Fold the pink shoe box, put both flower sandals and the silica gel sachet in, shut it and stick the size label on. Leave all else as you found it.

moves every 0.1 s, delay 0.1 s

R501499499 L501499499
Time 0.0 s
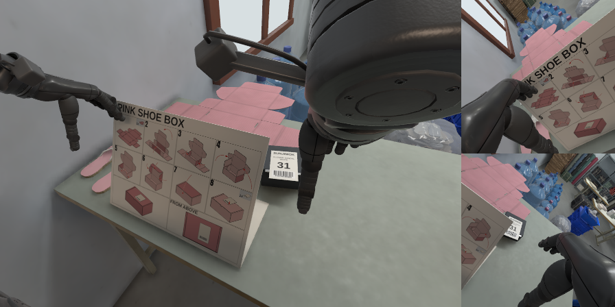C541 R526556300500600500543500590096t515488623i521606624m504606625r487607622l472604602e591509254 L424566346500600500457500410096t515512623i521394624m504394625r487393622l472396602e379574285 E526535

R501497499 L501496499
R500492498e499500504 L500491498e501496501
R500485498501500500500e499497505 L500484498501500500500e502490500
R500479498e498491503 L500478498e501482498
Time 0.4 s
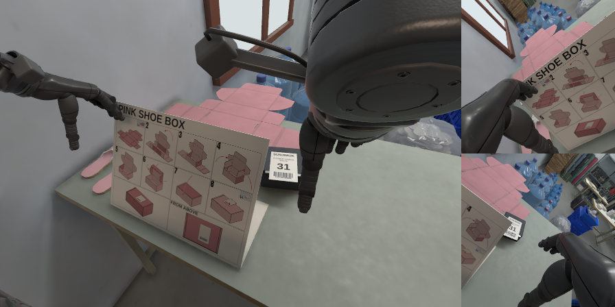C541 R526556301500600500543500590096t515488623i521606624m504606625r487607622l472604602e592511255 L424566347500600500457500410096t515512623i521394624m504394625r487393622l472396602e380575286 E526535

R501475498e498487501 L501474498e499476498
R500471498e497486501 L501471498e499472499
R501472499e496484500 L501471499e498472498
R501476500e497484500 L501475500e499475497
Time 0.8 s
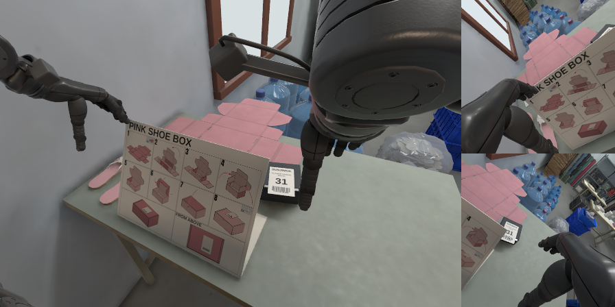C539 R528556306500600500543500590096t515488623i521606624m504606625r487607622l472604602e594517260 L427566352500600501456501410096t515512623i521394624m504394625r487393622l472396602e382576291 E526535

R501477500e497485500 L501477500e499476497
R501479500e497485500 L501479500e499479497
R501480499e498485500 L501479500e499479498
R502479499e498485500 L501479500e500480498
